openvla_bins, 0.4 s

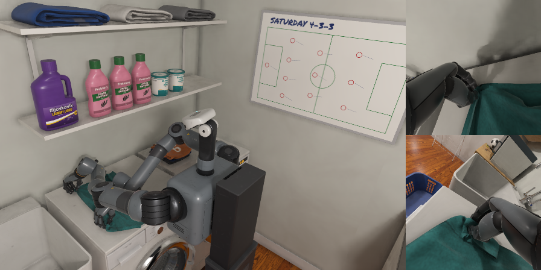R -453 422 1327, -5 89 45, -73 27 -62, 0, tips 17 42 121, 25 59 124, 6 59 124, -13 57 121. L -700 297 1544, -7 86 50, 98 14 -11, 0, tips 17 -43 121, 24 -57 123, 6 -57 123, -13 -56 121. Base. Camera 1013, 6 -89 -45

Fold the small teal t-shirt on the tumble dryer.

128 128 128 128 128 128 0 129 135 123 127 122 125 128 124 127 128 127 128 128 128 127 128 128 128 0 129 118 122 127 135 124 128 132 127 128 129 128 128 128 128
